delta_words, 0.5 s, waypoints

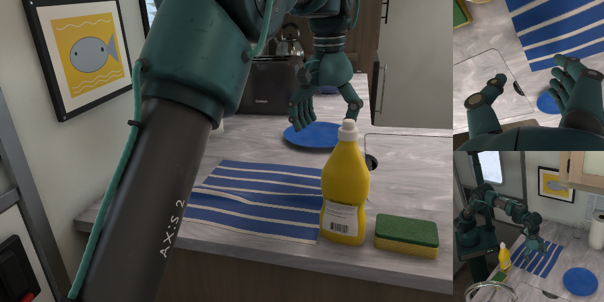R 187 264 687, 0 100 0, -78 0 63, 75, tips 0 -48 145, 35 46 146, 12 46 147, -12 46 147, -35 46 146. Camera 1331, -3 41 91, 100 8 0

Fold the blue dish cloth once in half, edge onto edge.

R left 5 down 44 away 29 ccw 35 open 1t500499500i500500500m500500500r500500500l500500500
